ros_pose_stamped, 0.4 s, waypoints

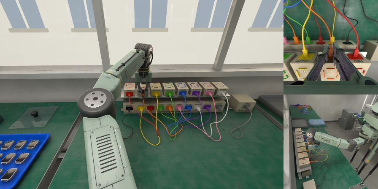R 861 171 162, 4 2 -100, -27 96 0, 12. Base. Camera 242 22 567, 82 21 -54, 25 -97 0
pose: {position: {x: 0.8608, y: 0.1708, z: 0.1615}, orientation: {x: -0.137, y: 0.990, z: 0.004, w: 0.023}}
gripper: {position: 0.0117}
base: {forward: 0.0000, left: 0.0000, turn_left: 0.000}

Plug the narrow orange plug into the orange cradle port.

pose: {position: {x: 0.8708, y: 0.1734, z: 0.1615}, orientation: {x: -0.136, y: 0.990, z: 0.005, w: 0.029}}
gripper: {position: 0.0000}
base: {forward: 0.0001, left: 0.0008, turn_left: 0.000}
